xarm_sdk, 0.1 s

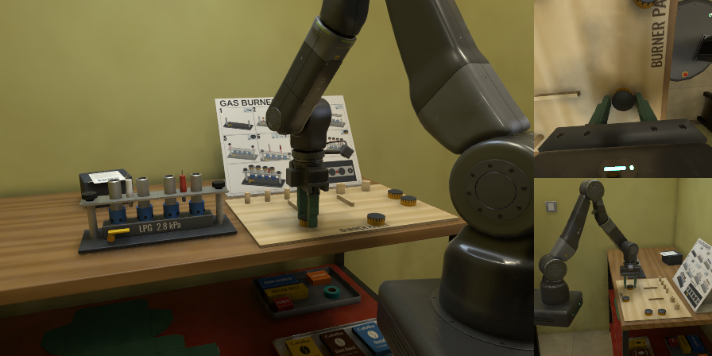R 431 200 24, 0 0 -100, -97 -25 0, 44. Base. Camera -409 337 325, 97 -6 -24, -6 -100 -1
arm.set_servo_cartesian([431.0, 200.0, 23.9, -179.9, -0.2, -75.6])
arm.set_gripper_position(341)
base.move(0.0, 0.0, 0.0)

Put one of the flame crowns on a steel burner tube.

arm.set_servo_cartesian([431.8, 199.9, 23.4, -179.9, -0.2, -75.6])
arm.set_gripper_position(0)
base.move(0.0, -0.1, 0.0)
